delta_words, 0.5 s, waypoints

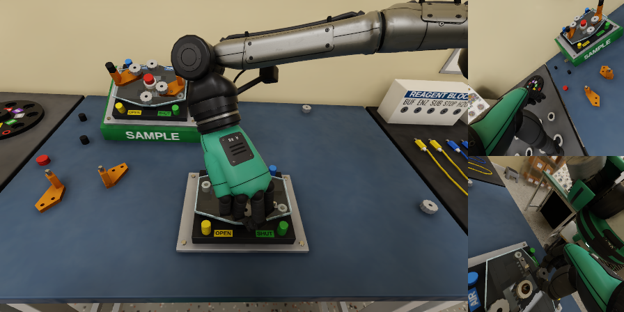R 34 308 208, 2 100 -2, 52 -3 -85, 18, tips 15 31 123, 24 65 125, 6 64 124, -10 40 63, -21 39 57. L -441 226 211, 0 100 0, 10 0 -100, 96, tips 15 12 123, 21 -106 124, 4 -106 125, -13 -107 122, -28 -104 102. Base. Head -16 32. Camera 379, 4 69 73, 100 -6 0

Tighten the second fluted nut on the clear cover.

R right 2 near 1 cw 70 close 15t502516496i499493498m500493498r500500495l500500497 L up 1 near 1 tipaway 0t500500500m500500500 B500500500 E499500
